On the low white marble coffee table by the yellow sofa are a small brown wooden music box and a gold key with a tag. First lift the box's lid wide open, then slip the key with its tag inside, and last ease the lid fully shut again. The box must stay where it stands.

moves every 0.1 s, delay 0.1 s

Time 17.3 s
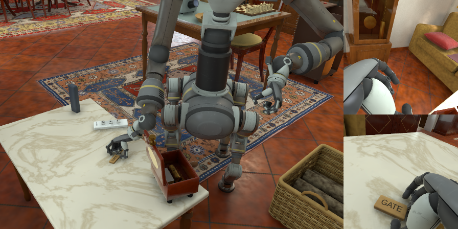C532 R453704490482588456407500538023t513514590i513564591m506537562r492534556l482533550e493617561 L580626468423558472458487590023t514485591i514436591m505463562r492466556l482468550e670585542

hold
hold
R500501500
R500502500t500501500i500498500
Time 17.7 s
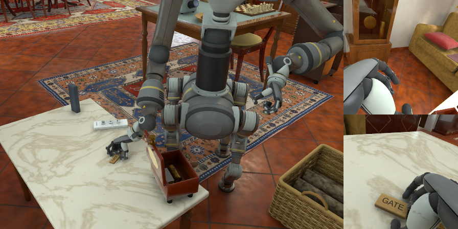C532 R453705490482588456407500538023t513514590i513564591m506537562r492534556l482533550e493617559 L580626468423558472458487590023t514485591i514436591m505463562r492466556l482468550e670585542

Rt501505500i501495500
Rt501508500i501492500
Rt501511501i501490501
Ri500496501
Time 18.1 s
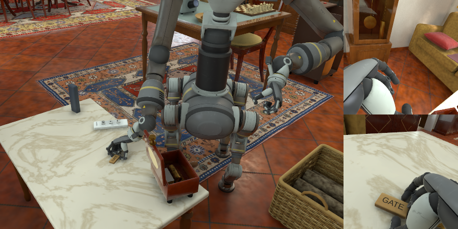C532 R453706490483588456407500538016t514519590i514558591m506537562r492534556l482533550e493617559 L580626468423558472458487590023t514485591i514436591m505463562r492466556l482468550e670585542

R499501500t500506500i500496500 L500500500
Rt499496499i500498499
Rt499498498i501495497m500499498r500500498l500500498
R500500500t499501498i501494497m500500497l501500498
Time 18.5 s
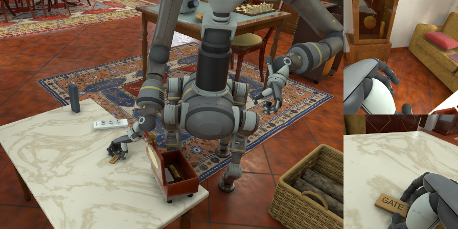C532 R453705490483588456407500538012t515521590i514555591m506537562r492534555l482533550e493617559 L580626468423557472458487590023t514485591i514436591m505463562r492466556l482468550e670585542

R500490500r500500497
R501478500500499500500t500505499i500495499m500500497l501500498
R506468500500498500500t500502500i500497500m500500497r500500498e495500527
R513463498500497500500t500501500r500500498l500500498e496500527
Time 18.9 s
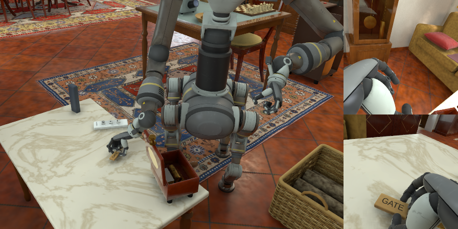C532 R453701490483588456407500537011t514522590i515554591m506537559r492534553l483533548e492617563 L580626468423558472458487590023t514485591i514436591m505463562r492466556l482468550e670585542

R524462496500495500500m500500497r500500498l500500498
R533463495500494500500t500501499i501495498
R537463493500493499500t500502499r500501498l500501499e506500516
R537464493500492499500t500503498i501494497m500501498l500501499e498498511
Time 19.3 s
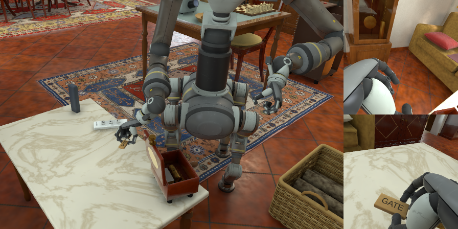C532 R465683488487588455404501530011t514522591i515554592m506537555r492533550l482533546e493617574 L580626468423557472458487590023t514485591i514436591m505463562r492466556l482468550e670585542

R537465492500492499500t500504498r500501498l500501498e494498506
R538466490500492499500t500505498i501493497m500501498e500500501
R540470485500491499500t500504498r500501498e507503494
R541475478500491499500t500503498l500501499e504502484
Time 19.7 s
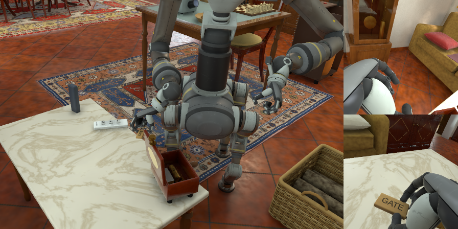C532 R482667484494589454402502518011t515522591i515555592m506538553r492535548l482534544e492617578 L580626468423557472458487590023t514485591i514436591m505463562r492466556l482468550e670585542

R539485471500491499500t500501499i501496498e501501472
R536494465500491499500t500500499i501496499m500499501r499501501l500500501e500500463
R532505461501492499500t499500499m500499502r499500501e502499458
R527512458501493499500t499501499r500500502e502496455
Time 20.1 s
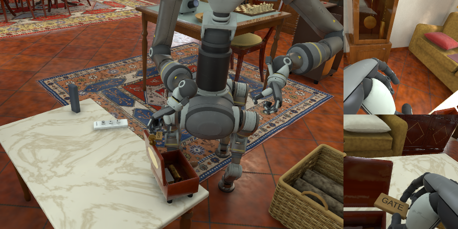C532 R499662471501589454400503504011t515522590i515554592m506538553r492536548l482534544e494617567 L580626468423558472458487590023t514485591i514436591m505463562r492466556l482468550e670585542

R522514460500493499500i500496498r500500501e504494458
R519514464500494499500t500503499i500495498e509493464
R516516470500495499500m500500499r500501499l500501499
R513517476500496499500t500504498i501494497r500501498
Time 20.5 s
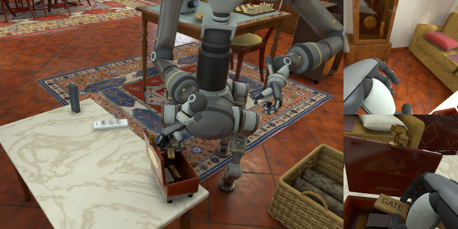C532 R509668455506589455400504495011t514522591i515554592m506537555r492535549l482534544e497615549 L580626468423558472458487590023t514485591i514436591m505463562r492466556l482468550e670585542

R508518485t500505498i501493497m500501498
R504517493
R502511498500499500500t500503498i501494497l500500499
Rt500501499i501496498
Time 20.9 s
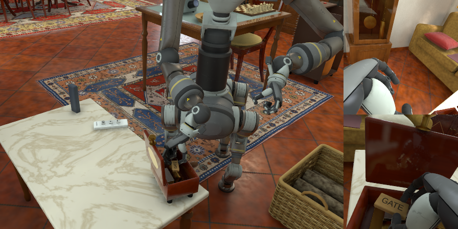C532 R512675449508589455400505493011t515522591i514554592m506538553r492536548l482535543e503613541 L580626468423558472458487590023t514485591i514436591m505463562r492466556l482468550e670585542

Rt500500499m500499501r500499501l501499501
Rm500499502
R500502500m500499503r500499502l501499502
R500508500i500497499
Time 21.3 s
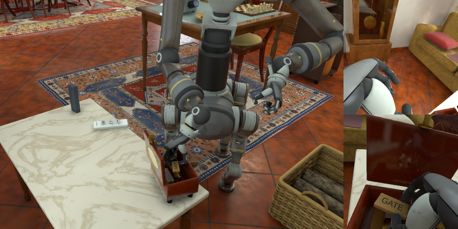C532 R512676449508589455400505492011t515521590i515554592m506537554r492535548l482534544e503613540 L580626468423557472458487590023t514485591i514436591m505463562r492466556l482468550e670585542

R500513500
R500515500
R500514500
R500513500
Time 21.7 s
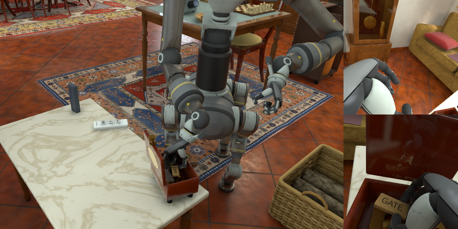C532 R512682449508589455400505492011t515521590i515554592m506537556r492535549l482534545e504613539 L580626468423558472458487590023t514485591i514436591m505463562r492466556l482468550e670585542

R500511500
R500508500
R500506500
R500504500
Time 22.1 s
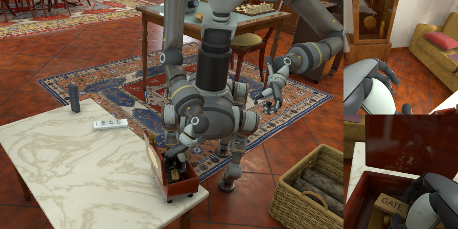C532 R512686449508589455400505492011t515521590i515554592m506537556r492535550l482534545e506612537 L580626468423558472458487590023t514485591i514436591m505463562r492466556l482468550e670585542

hold
hold
hold
Ri500499500
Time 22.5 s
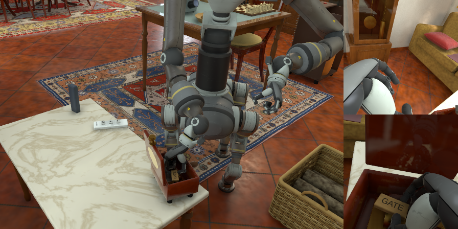C532 R512687449508589455400505492011t515521590i515554592m506537556r492535550l482534545e507612537 L580626468423558472458487590023t514485591i514436591m505463562r492466556l482468550e670585542

Rt500499500i500501500
hold
Rt500498500i500501500
Ri500501500
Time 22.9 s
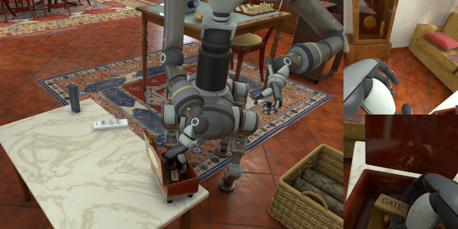C532 R512687449508589455400505492013t515520590i514556592m506537556r492535550l482534545e507612537 L580626468423558472458487590023t514485591i514436591m505463562r492466556l482468550e670585542

Rt499496500i499503500
Rt500498500i500503500
Rt500499500
Rt500501500i500502499m500500503r500500502l500499502
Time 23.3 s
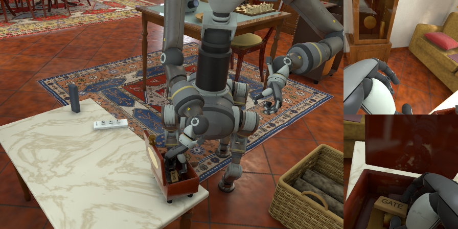C532 R512687449508589455400505492018t514517590i514558592m506537556r492535550l482534545e507612537 L580626468423558472458487590023t514485591i514436591m505463562r492466556l482468550e670585542

R500498500m500500505r500500503l500498502
R500487500l500498502
R500474500i500501500m500500503l500500501e486504511
R498463502499496499500r500500502l501500501e477505518
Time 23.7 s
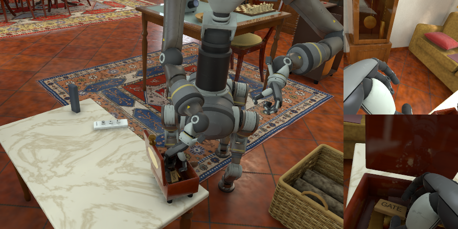C532 R512685449508589455400505492017t514518590i514560591m506537560r492535552l482532547e506612538 L580626468423558472458487590023t514485591i514436591m505463562r492466556l482468550e670585542

R495456505498491498500t499498500i499502500m500500501l501500501e470504524
R489451511496486496500t499496500i499504500l500500501e459502531
R485449515495482495500m500500501r500500501l500500501e449497534
R481451518494478495500r500499501l500500501e441490535
